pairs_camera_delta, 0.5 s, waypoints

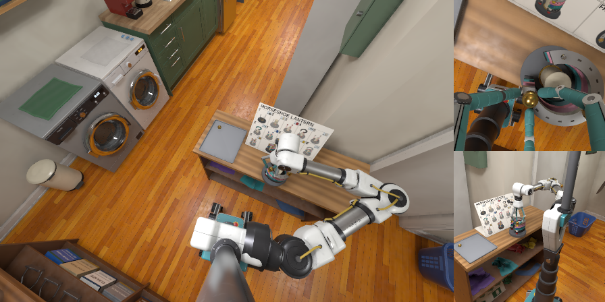R 241 97 906, 1 42 91, 87 45 -21, 30, tips 0 -22 199, 19 11 200, -19 11 200. Base. Camera 1012, 0 -42 -91

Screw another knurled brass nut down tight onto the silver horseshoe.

position x=+1 y=+0 z=+1 rotation rx=+0.0 ry=+0.0 rz=+0.2 grip=-13 thumb thumb_x=+0 thumb_y=+6 thumb_z=+0 index index_x=-6 index_y=-5 index_z=+0 middle middle_x=+7 middle_y=-4 middle_z=+0
